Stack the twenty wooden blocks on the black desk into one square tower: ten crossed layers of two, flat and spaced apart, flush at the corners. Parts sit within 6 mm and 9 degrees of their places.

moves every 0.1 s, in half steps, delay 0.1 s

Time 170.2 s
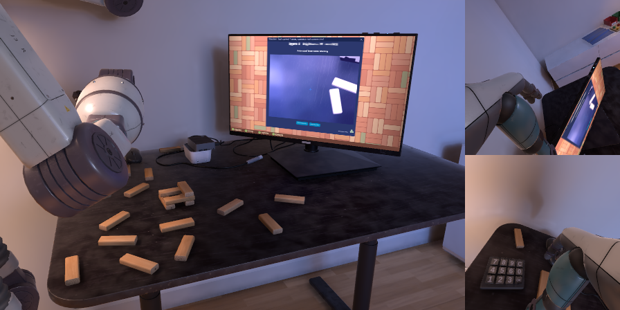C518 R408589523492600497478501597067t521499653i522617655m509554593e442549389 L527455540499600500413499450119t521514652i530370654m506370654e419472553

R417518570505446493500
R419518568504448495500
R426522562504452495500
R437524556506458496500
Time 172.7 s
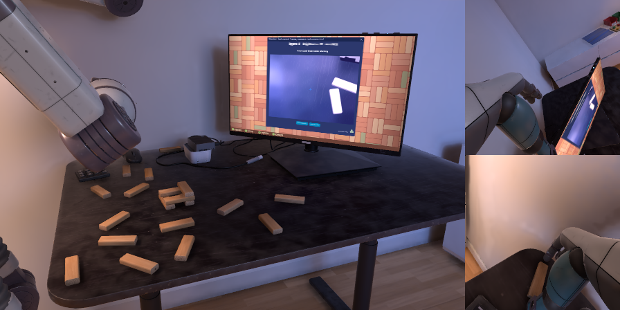C518 R382599546500600500432500574054t522508653i522610655m509554593e438546421 L527455540499600500413499450119t521514652i530370654m506370654e419472553

R500500500t500503500i500496500
Rt500504500i500495500
Ri500495500
Rt500504500i500495500
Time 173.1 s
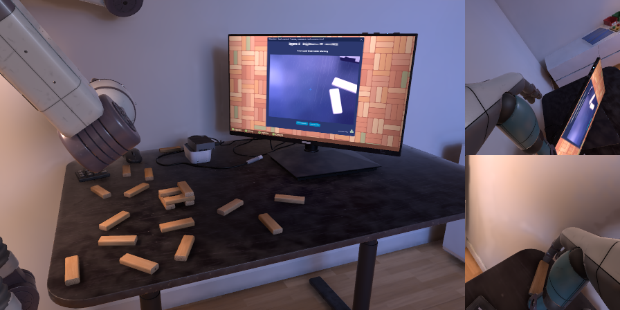C518 R382599546500600500432500574048t522512653i522605655m509554593e438546420 L527455540499600500413499450119t521514652i530370654m506370654e419472553

Rt500499500i499500500
Rt500502500i500497500m500500499
Rt500504500i501496500m500500497
Rt500508500i501492500m500499496
R500502500t500509500i501491500m500500496
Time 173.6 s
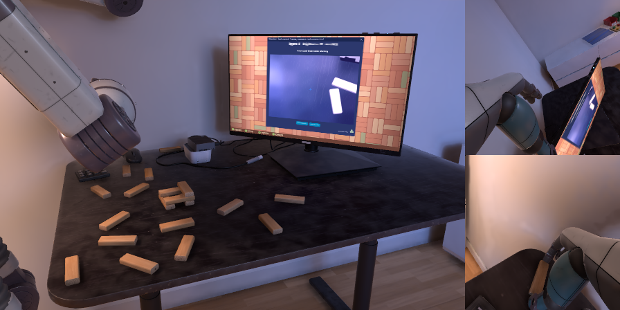C518 R382599546500600500432500574047t522512653i522605655m509554591e438546421 L527455540499600500413499450119t521514652i530370654m506370654e419472553

Rt500510500i501490500m500500496
Ri501490500m500500496
Rm500500496
Rm500500496
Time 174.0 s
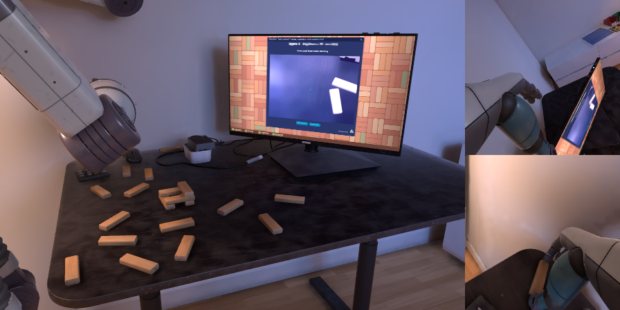C518 R382599546500600500432500574045t521513654i522604655m509554586e438546420 L527455540499600500413499450119t521514652i530370654m506370654e419472553

hold
R501492498t501509499m500500496
R503480499
R515468488
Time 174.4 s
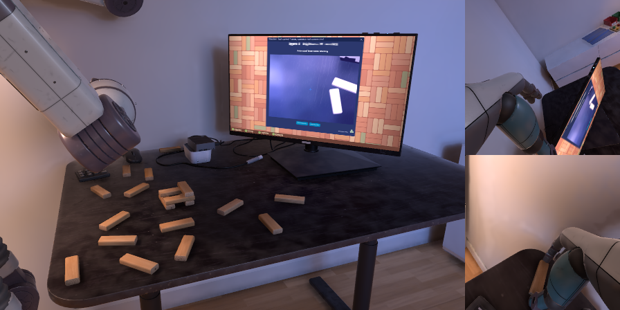C518 R383598545500600500433500574046t522513653i522604655m509554581e439545420 L527455540499600499413499450119t521514652i530370654m506370654e419472553

R531466469500504500500m500501498
R552470445500508500500
R570474426499510502500
R583478413497510501500
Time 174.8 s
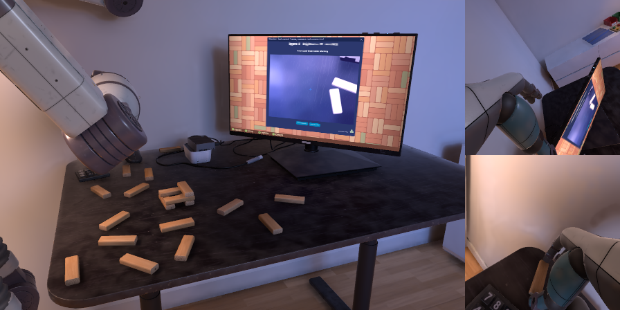C518 R391592537500600500435500576046t522513653i522604655m509555579e446544408 L527455540499600499413499450119t521514652i530370654m506370654e419472553

R586484410498510499500
R588488411498512499500
R588490411497512501500
R588490411497512501500
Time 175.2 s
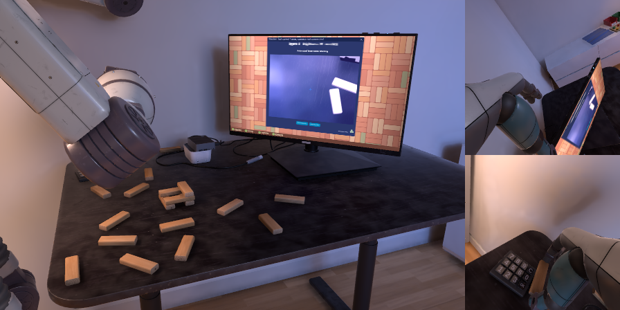C518 R412588516500600500443500582046t522513653i522604655m509555579e455541386 L527455540500600499413499450119t521514652i530370654m506370654e419472553

R586492410500510500500
R586494410500510500500
R589498409498512499500
R588500411498512499500
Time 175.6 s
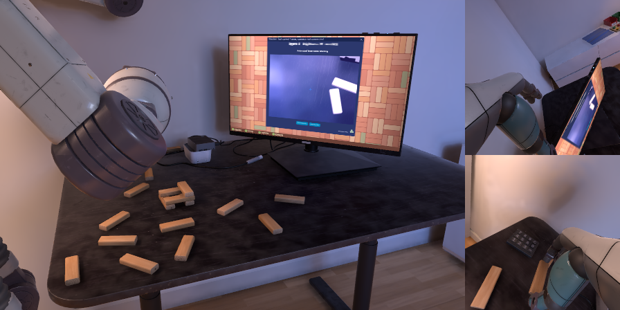C518 R428586499500600500449500586046t522513653i522604655m509555579e461533363 L527455540500600499413499450119t521514652i530370654m506370654e419472553

R588500411499512502500
R585502414499512502500
R582506417498510499500
R571510428498508499500
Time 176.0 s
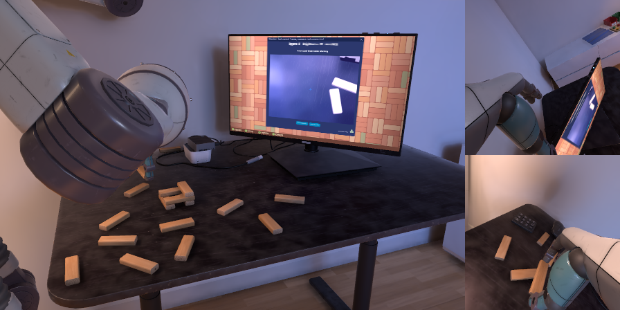C518 R447587480500600500457500590046t522513653i522604655m509555579e463523343 L527455540500600499413499450119t521514652i530370654m506370654e419472553

R561514439500508500500
R542520456500506500500
R527528472498504499500
R514528486498502499500
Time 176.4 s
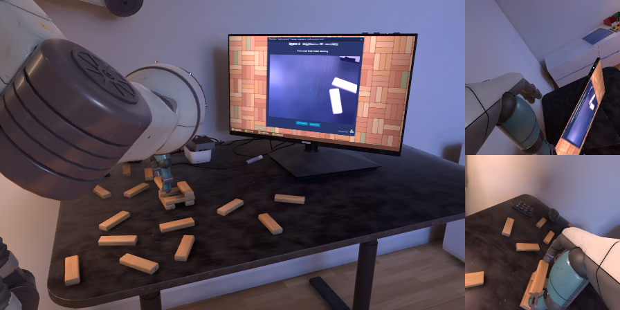C518 R458590468500600500461500592046t522513653i522604655m509555579e462518334 L527455540499600500413499450119t521514652i530370654m506370654e419472553

R503522497
R500512500
hold
R500502500
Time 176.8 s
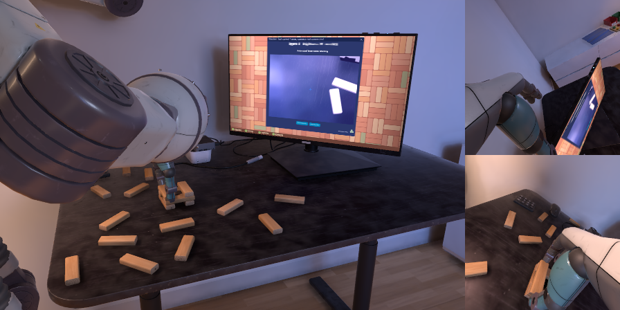C518 R459594467500600500462500592046t522513653i522604655m509555579e461519334 L527455540499600500413499450119t521514652i530370654m506370654e419472553

hold
Rt500508500i500492500m500501500
Rt500503500i500497500
R500500500t500499500i500501500m500499500
Rm500499500
Rt500499500i500501500
Ri500501500
Rt500498500i500502500
R500498500t500493500i500506500m500500503
R500494500m500500507
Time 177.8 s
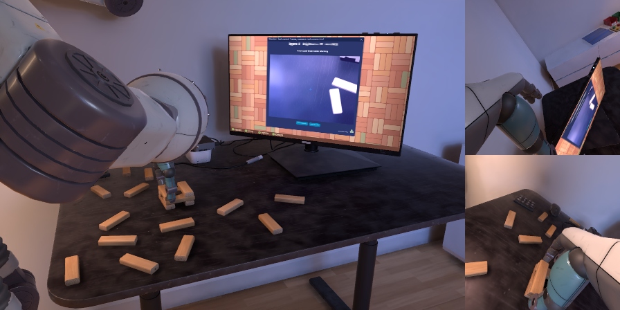C518 R459594467500600500462500592050t522510653i522607655m509555579e461519334 L527455540499600500413499450119t521514652i530370654m506370654e419472553

R500486500i500503500m500499510
R499476502m500499509
R491470514m500500506
R479468528500502500500m500501504
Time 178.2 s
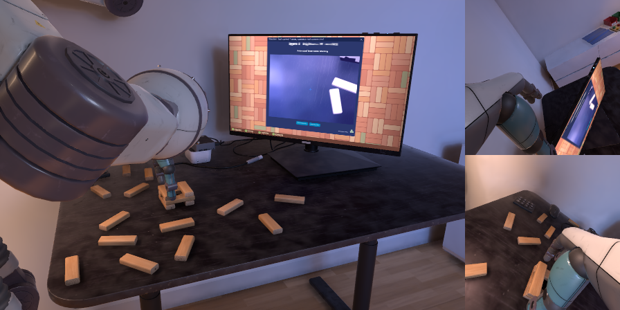C518 R459589468500600500462500592058t522504653i521611655m509554590e462518334 L527455540499600500413499450119t521514652i530370654m506370654e419472553

R461476554500504500500
R444484577500504500500
R432494592500504500500
R430500598500506500500
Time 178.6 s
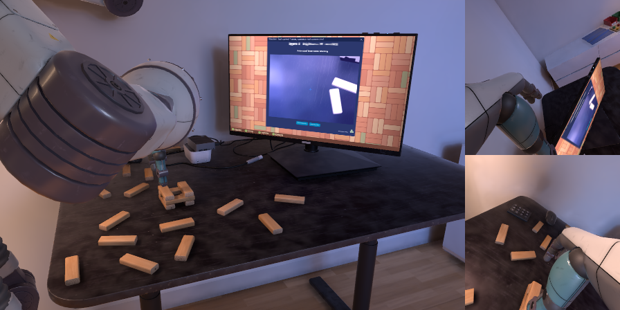C518 R449586481500600500464500593058t522504653i521611655m509555593e462526347 L527455540499600500413499450119t521514652i530370654m506370654e419472553

R430506598501506498500
R428510597501506498500
R428516597501506498500
R430522598501506498500
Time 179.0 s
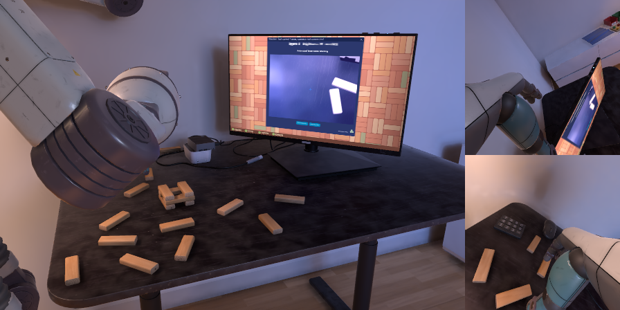C518 R434587502500600499468501595058t522504653i521611655m509555593e456538368 L527455540499600500413499450119t521514652i530370654m506370654e419472553

R435526589503506499500
R444530575
R462530550502504501500
R480526527
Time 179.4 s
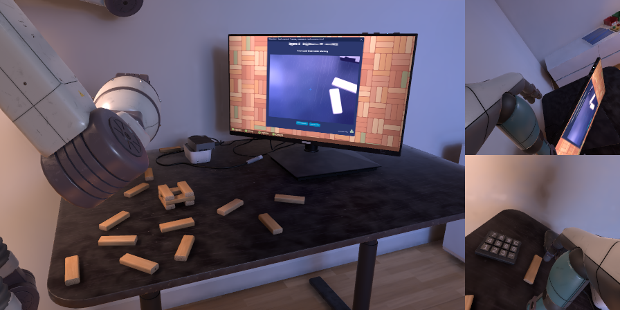C518 R421593520500600499471501596058t522504653i521611655m509555593e448546384 L527455540499600500413499450119t521514652i530370654m506370654e419472553

R493516508
R497506501
hold
hold
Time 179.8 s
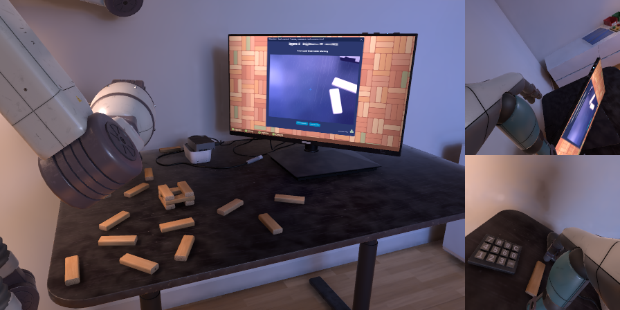C518 R420596522499600500472500596058t522504653i521611655m509555593e447547384 L527455540499600500413499450119t521514652i530370654m506370654e419472553

R497500503
R495500507
R493500506
R496500505501502498500
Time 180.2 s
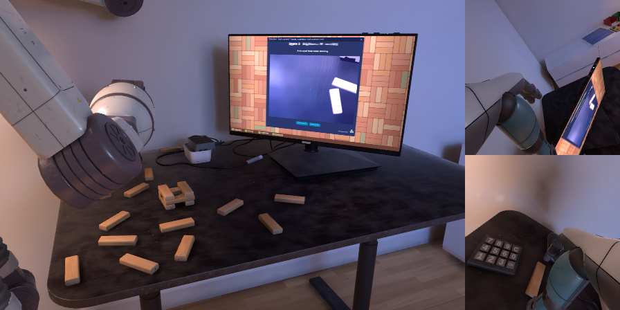C518 R419596523499600500472500596058t522504653i521611655m509555593e446547385 L527455540499600500413499450119t521514652i530370654m506370654e419472553

R497500503
hold
hold
hold
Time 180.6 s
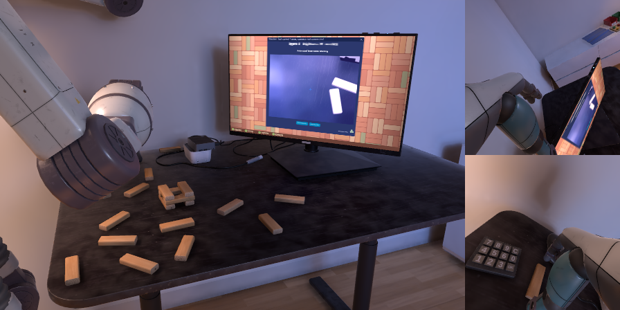C518 R418596523500600500473500596058t522504653i521611655m509555593e445547386 L527455540499600500413499450119t521514652i530370654m506370654e419472553

hold
R500506500
R500510500
R500510500
R500510500
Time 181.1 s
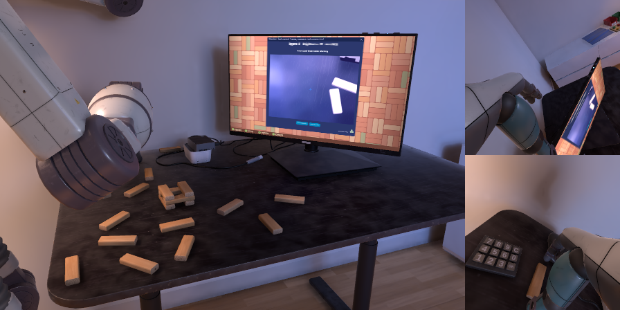C518 R418597523500600500473500596058t522504653i521611655m509555593e445547386 L527455540499600500413499450119t521514652i530370654m506370654e419472553

R500510500
R500512500
R500510500
R500510500
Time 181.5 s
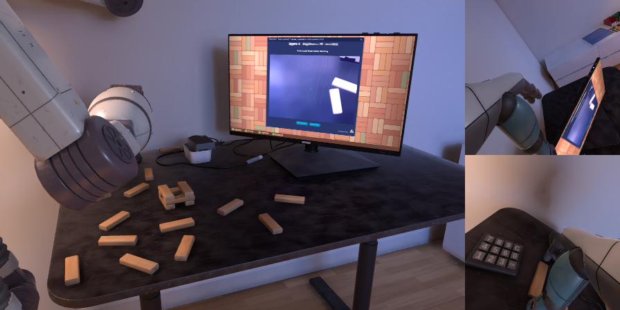C518 R418600523500600500473500596058t522504653i521611655m509555593e444548385 L527455540499600500413499450119t521514652i530370654m506370654e419472553

R500510500
R500500500
Ri500501500
hold
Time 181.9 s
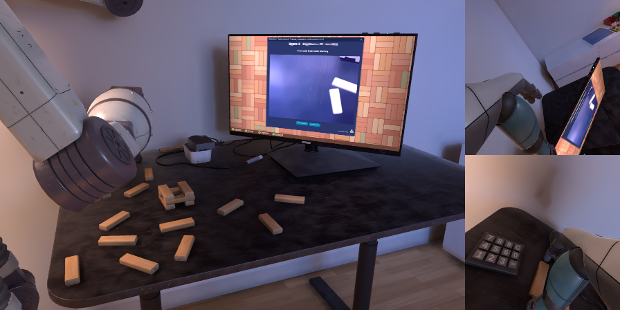C518 R418600523500600500473500596058t522504653i521611655m509555593e444548385 L527455540499600500413499450119t521514652i530370654m506370654e419472553

hold
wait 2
Rt500501500i500499500
Rt500505500i500496500
Ri500495500
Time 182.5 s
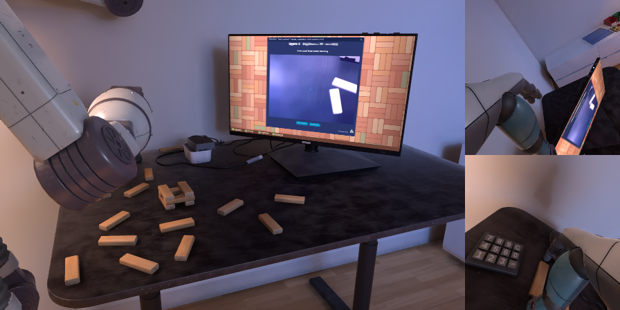C518 R418600523500600500473500596057t522505653i522610655m509555593e444548385 L527455540499600500413499450119t521514652i530370654m506370654e419472553

Rt500505500i500495500
R501502498t500505500i500495500
Ri500495500
Rt500504500i500495500
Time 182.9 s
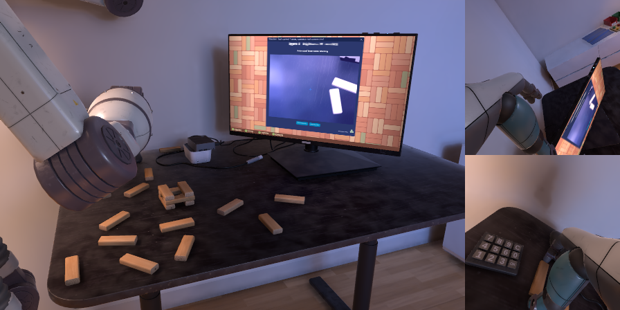C518 R418600523500600500473500596049t522511653i521606655m509555593e444548385 L527455540499600500413499450119t521514652i530370654m506370654e419472553

Rt499500500i500499500
Rt500503500i501497500
Rt500507500i501493500m500500497
Rt501510500i501490500m500499496
hold
Ri501488500m500500496
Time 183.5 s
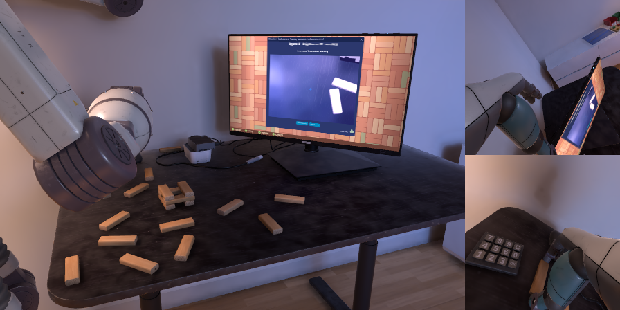C518 R418600523500600500473500596046t522514653i521605654m509554589e444548385 L527455540499600500413499450119t521514652i530370654m506370654e419472553

Rt500509500m500500496
Ri501489500m500500496
R500500500m500500496
R500492500
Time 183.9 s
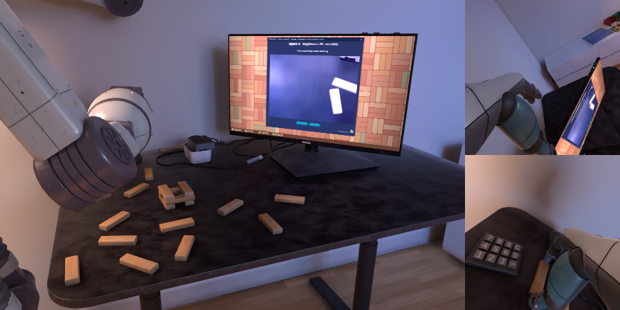C518 R418600523500600500473500596045t522514654i521604655m509554585e444548385 L527455540499600500413499450119t521514652i530370654m506370654e419472553

R501480498m500500496
R510468489500508500500
R522462474498518499500t501510499m500501497
R538464454498532499500
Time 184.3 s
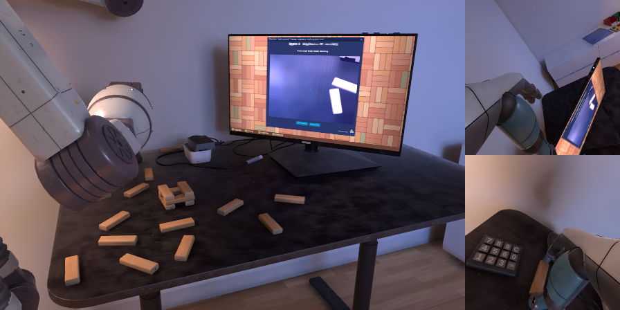C518 R421594520500600500479500598046t521513654i522604655m509554580e445548382 L527455540499600499413499450119t521514652i530370654m506370654e419472553

R551468436500544500500
R560474424500552500500
R561478420501554498500
R563482421499554497500
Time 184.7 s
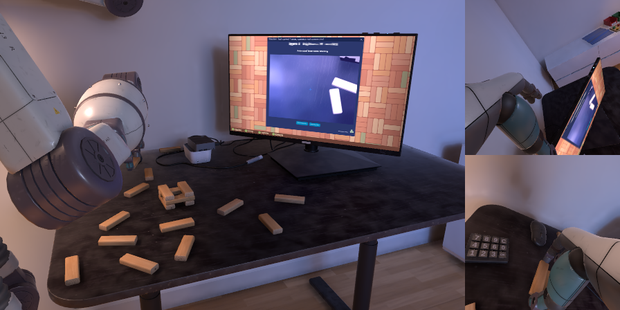C518 R431588507499600500510500600046t522513653i522604655m509555579e439549365 L527455540499600499413499450119t521514652i530370654m506370654e419472553

R563486423499556497500
R564488424499556497500
R563490421499556497500
R563492421499556497500
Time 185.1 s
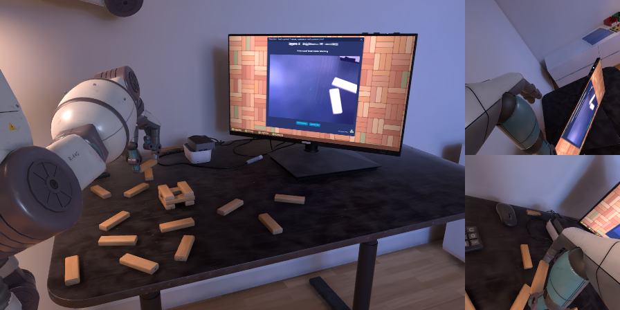C518 R445585491499600500548500588046t522513653i522604655m509555579e429550351 L527455540500600499413499450119t521514652i530370654m506370654e419472553

R563496421499556497500
R562498425499554497500
R560500429497550497500e468502471
R553504438497544497500e473502480
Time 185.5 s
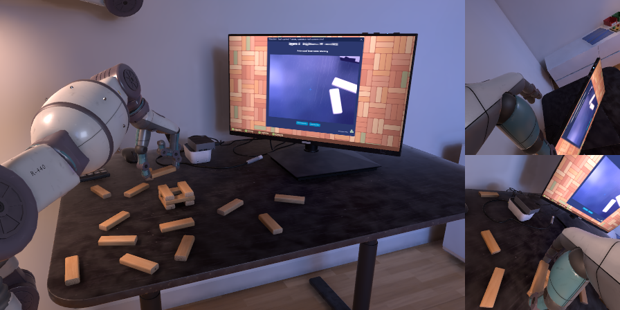C518 R460584472499600500581500558046t522513653i522604655m509555579e420551343 L527455540500600499413499450119t521514652i530370654m506370654e419472553

R545510448497538497500e473504486
R531522462499528497500
R519528477499516497500
R509530488498508499500
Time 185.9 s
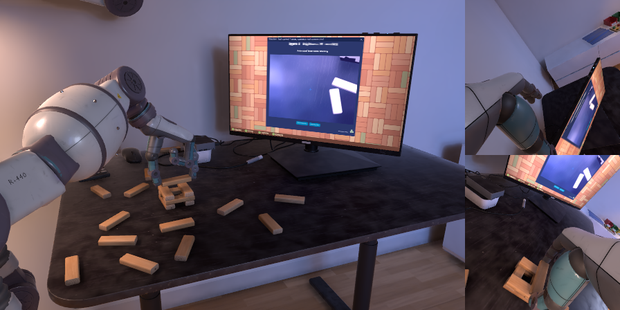C518 R466587464500600500591500541046t522513653i522604655m509555579e415551340 L527455540500600499413499450119t521514652i530370654m506370654e419472553

R503522497
R502512501
R500504500
hold
